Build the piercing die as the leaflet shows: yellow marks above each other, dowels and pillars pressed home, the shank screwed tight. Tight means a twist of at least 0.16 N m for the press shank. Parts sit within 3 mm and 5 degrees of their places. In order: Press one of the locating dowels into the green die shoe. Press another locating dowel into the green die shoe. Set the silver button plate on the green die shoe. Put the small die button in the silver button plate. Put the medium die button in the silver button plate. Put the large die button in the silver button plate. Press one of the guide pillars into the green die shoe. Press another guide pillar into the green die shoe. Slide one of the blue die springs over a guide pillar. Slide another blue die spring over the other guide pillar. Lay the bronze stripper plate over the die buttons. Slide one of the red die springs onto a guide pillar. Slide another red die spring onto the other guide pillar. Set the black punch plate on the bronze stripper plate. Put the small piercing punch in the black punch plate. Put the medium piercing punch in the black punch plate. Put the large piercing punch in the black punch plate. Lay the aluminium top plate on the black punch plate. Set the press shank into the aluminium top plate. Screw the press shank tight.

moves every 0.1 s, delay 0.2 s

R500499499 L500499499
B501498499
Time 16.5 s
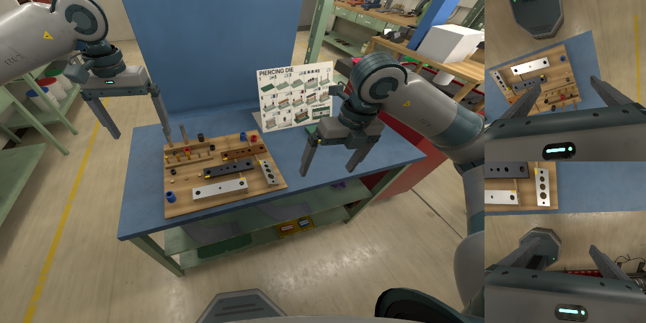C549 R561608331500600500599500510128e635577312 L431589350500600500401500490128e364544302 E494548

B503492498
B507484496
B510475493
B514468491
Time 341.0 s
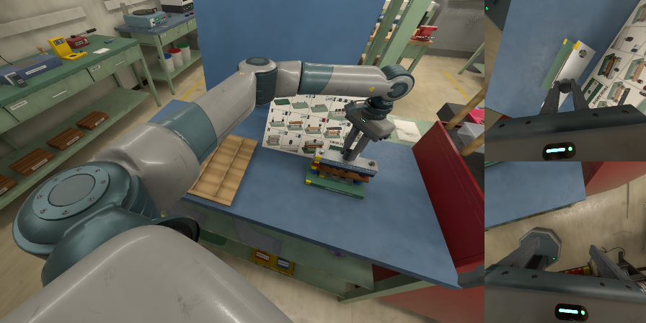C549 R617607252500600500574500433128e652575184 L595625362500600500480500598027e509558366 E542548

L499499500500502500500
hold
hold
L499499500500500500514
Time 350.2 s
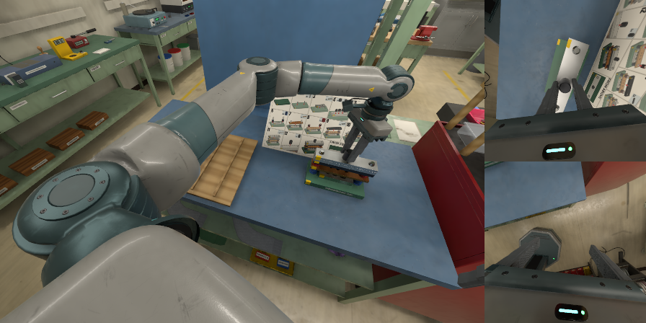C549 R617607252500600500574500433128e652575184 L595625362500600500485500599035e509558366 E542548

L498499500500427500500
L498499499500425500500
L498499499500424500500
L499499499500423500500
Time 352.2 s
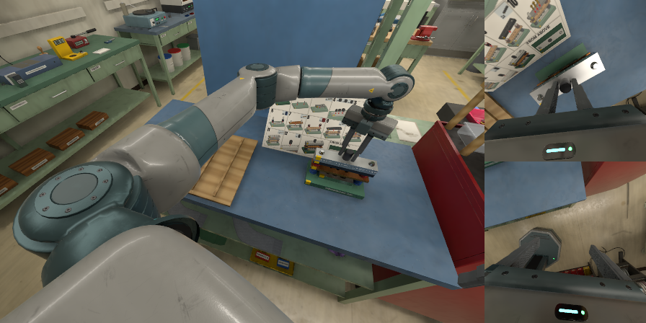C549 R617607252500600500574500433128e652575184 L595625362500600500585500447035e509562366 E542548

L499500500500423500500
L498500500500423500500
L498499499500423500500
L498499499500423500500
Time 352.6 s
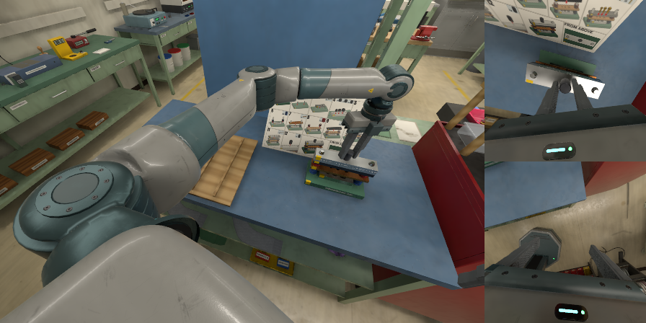C549 R617607252500600500574500433128e652575184 L595626362500600499596500526035e509563366 E542548

L499499499500426500500
L499499500500445501500
hold
hold
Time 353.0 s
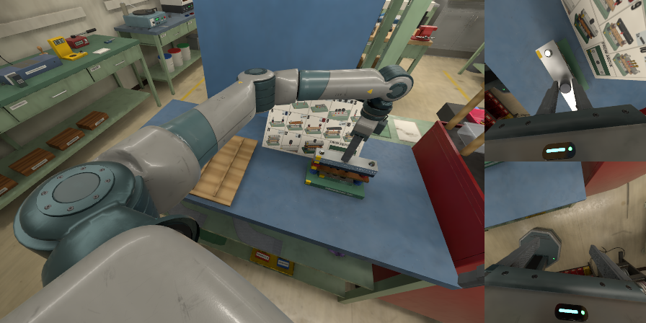C549 R617607252500600500574500433128e652575184 L595626362500600500551500586035e509565366 E542548

hold
hold
hold
L498499500500500499466
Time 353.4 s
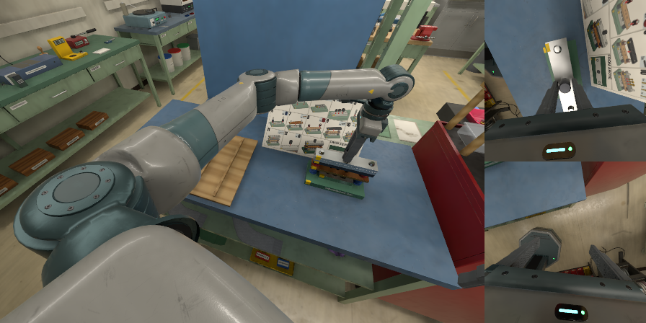C549 R617607252500600500574500433128e652575184 L595625362500600500540500592035e510565365 E542548

hold
hold
hold
hold
hold
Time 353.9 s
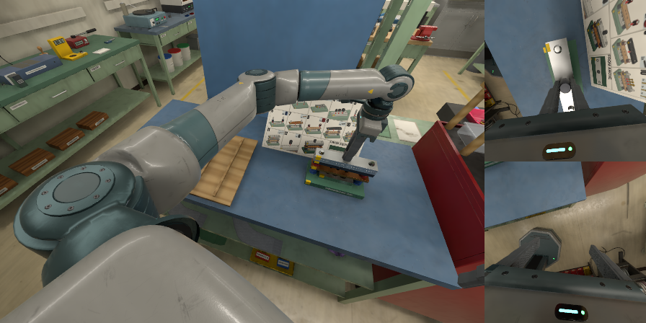C549 R617607252500600500574500433128e652575184 L595625362500600500540500592027e509565366 E542548

L498499500500521500500
L498499500500543500500
L498499500500561500500
L498499500500568499500
L498499500500571499500
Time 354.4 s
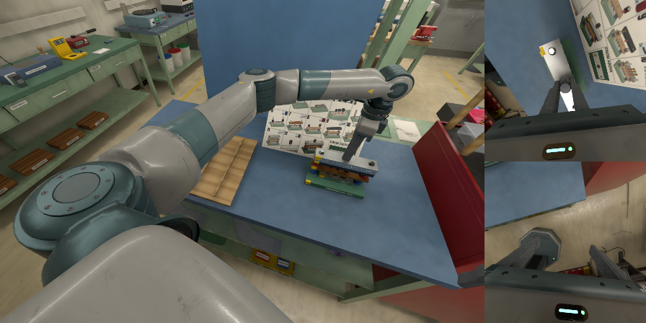C549 R617607252500600500574500433128e652575184 L595625362500600500568500574027e509564366 E542548

L498499500500572499500
L498499500500572499500
L498499500500572499500
L498499500500572500500
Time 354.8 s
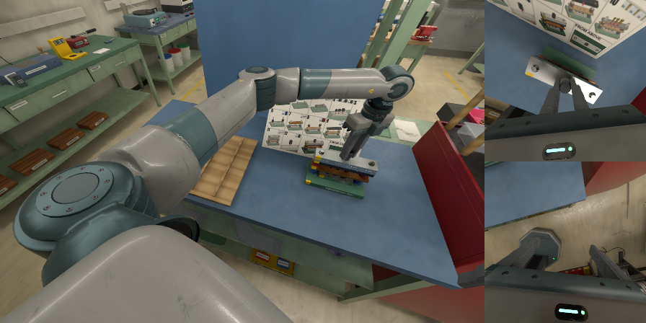C549 R617607252500600500574500433128e651575184 L595626362500600500600500507027e509563366 E542548

L498499500500573500500
L498499500500573500500
L498499500500573500500
L498499500499572500500
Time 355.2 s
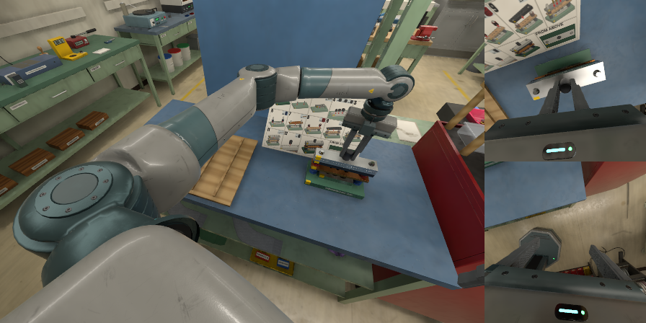C549 R617607252500600500574500433128e652575184 L595626362500600500576500435027e509562366 E542548

L498499500499572500500
L498499500500572500500
L498499500500573500500
L498499500500573500500
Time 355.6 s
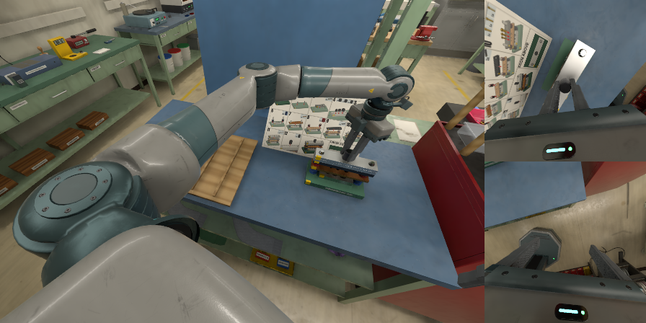C549 R617607252500600500574500433128e651575184 L595626362500600500500500400027e509561366 E542548

L498499500500573500500
L498499500500572500500
L498499500500572500500
L498499500500572500500
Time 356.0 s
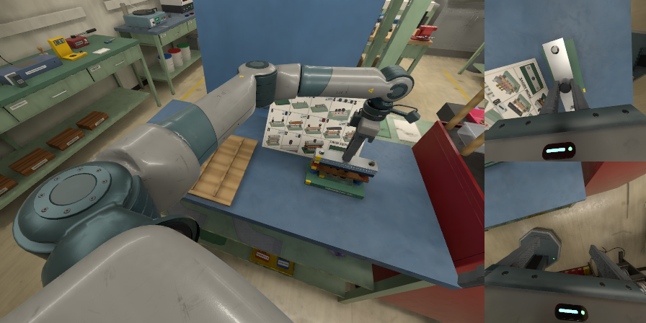C549 R617607252500600500574500433128e651575184 L595626362500600500437500422027e509560366 E542548

L498499500500573500500
L498499500500573500500
L498499500500570500500
L498499500500559500500
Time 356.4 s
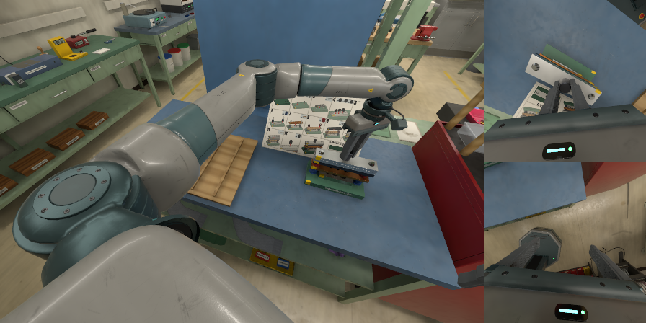C549 R617607252500600500574500433128e651575184 L595626362500600500401500488027e509560366 E542548

L498499500500546500500
L498499500500536500500
L498499500500531500500
L498499500500529500500
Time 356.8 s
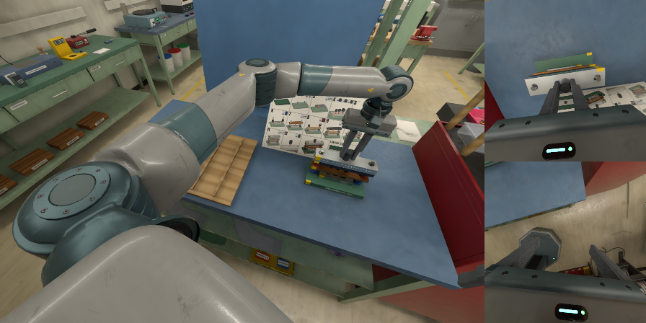C549 R617607252500600500574500433128e651575184 L595626362500600500410500543027e509559366 E542548

L498499500500527500500
L498499500500520500500
hold
L498499500500506500500
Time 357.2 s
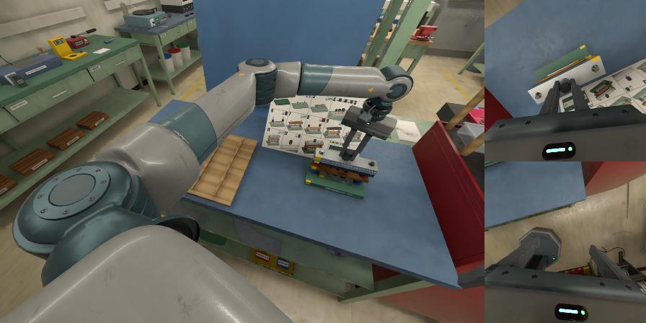C549 R617607252500600500574500433128e652575184 L595626362500600500426500567027e509559366 E542548

hold
hold
hold
L498499500500501500540
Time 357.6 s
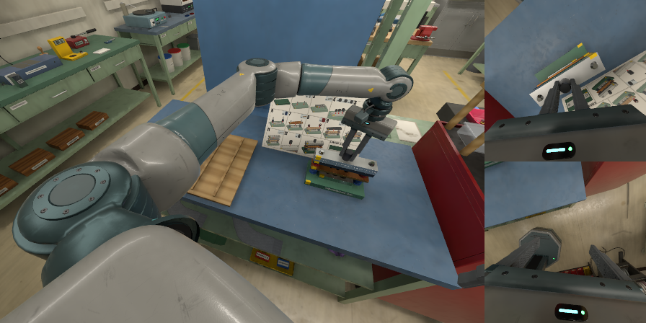C549 R617607252500600500574500433128e651575184 L595626362500600500429500570027e509559366 E542548

L498499500500501500540
L499499500500500500540
L499499500500500500519
hold
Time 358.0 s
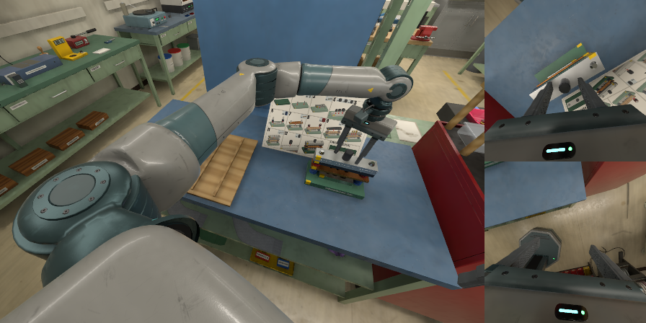C549 R617607252500600500574500433128e652575184 L595626362500600500429500571075e509559366 E542548

hold
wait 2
L499492499
L499484499
L499470499
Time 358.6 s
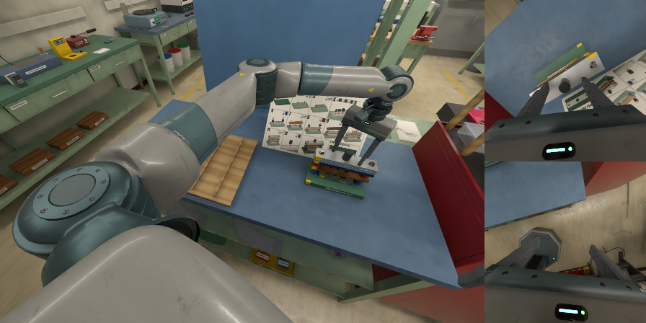C549 R617607252500600500574500433128e652575184 L595626362500600500429500571084e509559366 E542548

L497458499
L494451497
L489448494
L480448487
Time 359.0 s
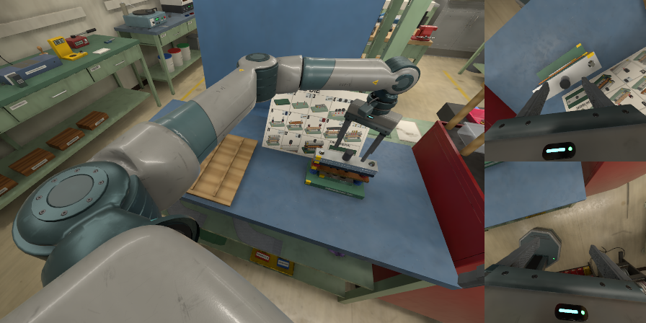C549 R617607252500600500574500433128e652575184 L595617362500600500429500571084e509553366 E542548

L471449481
L465457478
L465465478
L471476483
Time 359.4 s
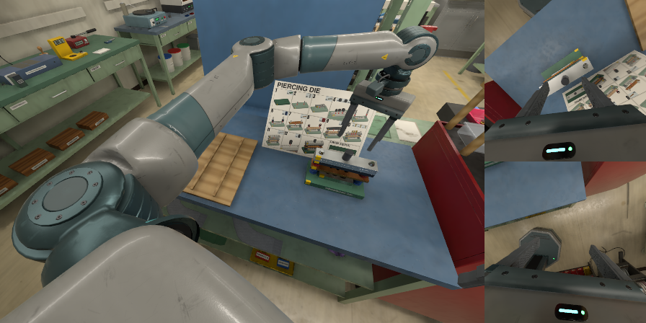C549 R617607252500600500574500433128e651575184 L589601358500600500429500571084e503545369 E542548

L479484487
hold
hold
hold
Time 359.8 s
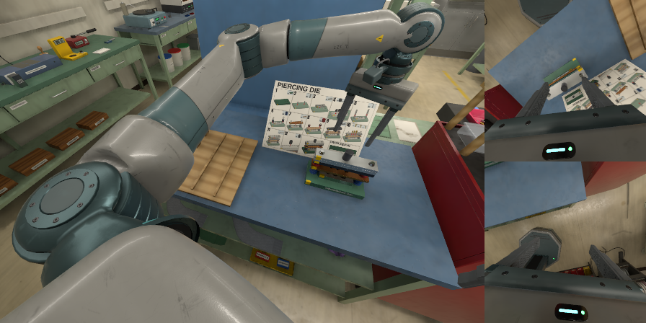C549 R617607252500600500574500433128e652575184 L581594353501600500429500571084e499542371 E542548

hold
hold
hold
hold
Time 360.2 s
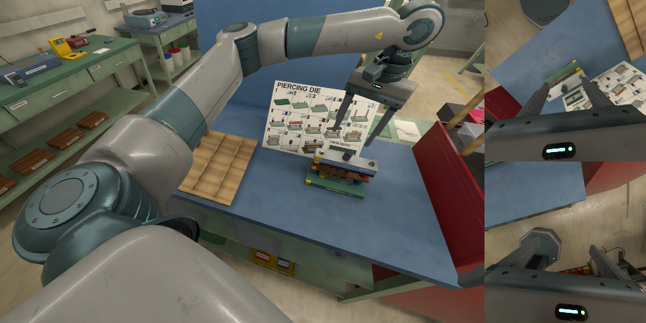C549 R617607252500600500574500433128e652575184 L580593352500600500429500571084e498542371 E542548

hold
hold
hold
hold
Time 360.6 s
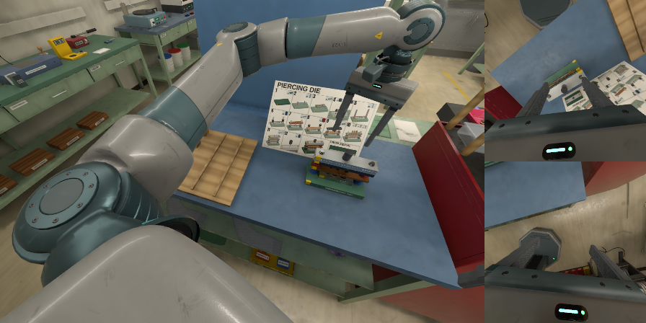C549 R617607252500600500574500433128e652575184 L580593352500600500429500571084e498542371 E542548

hold
hold
hold
hold
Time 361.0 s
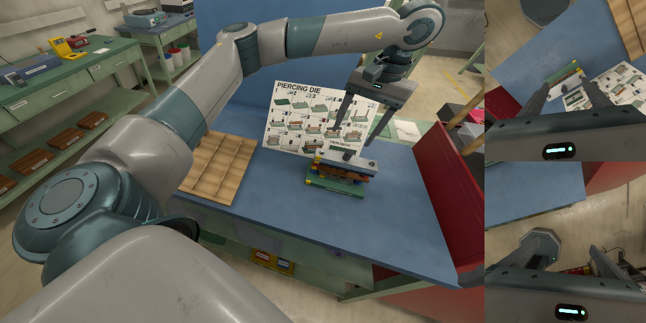C549 R617607252500600500574500433128e652575184 L580593352500600500429500571084e498542371 E542548

done
